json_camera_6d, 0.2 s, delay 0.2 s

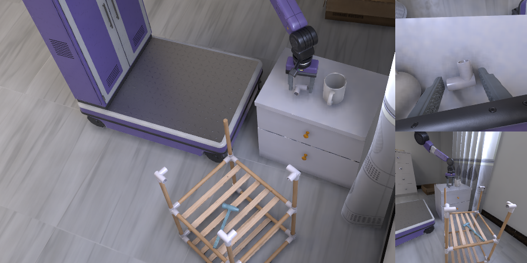R 392 -167 1946, 13 56 82, -95 -16 26, 64. Camera 2018, -13 -56 -82
{"arm": {"position": [0.392, -0.167, 1.946], "rotation": [-0.278, 0.813, -0.512, -0.952, -0.161, 0.261], "gripper": 0.064}}

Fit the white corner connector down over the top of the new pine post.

{"arm": {"position": [0.393, -0.165, 1.949], "rotation": [-0.278, 0.813, -0.512, -0.952, -0.161, 0.261], "gripper": 0.060}}
